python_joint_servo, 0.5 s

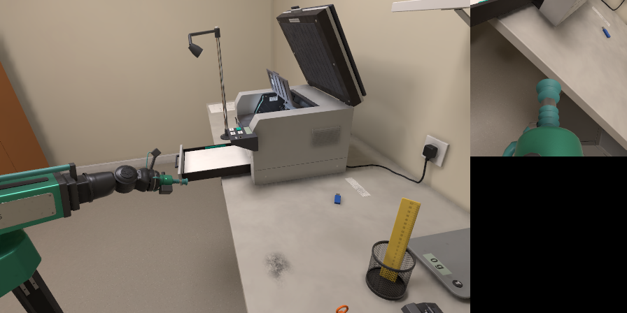R joints -79 78 2 12 126 18 11, 226 632 103, 42 82 -38, 73 -6 68, 40. Torso joints 541. Camera 824 156 570, -55 69 -46, 80 59 -8
arm.servo_j([-1.374, 1.359, 0.002, 0.012, 2.198, 0.318, 0.197])
arm.gripper.move(0.040)
torso.move(0.541)

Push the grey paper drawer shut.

arm.servo_j([-1.571, 1.345, 0.012, 0.021, 2.322, 0.507, 0.108])
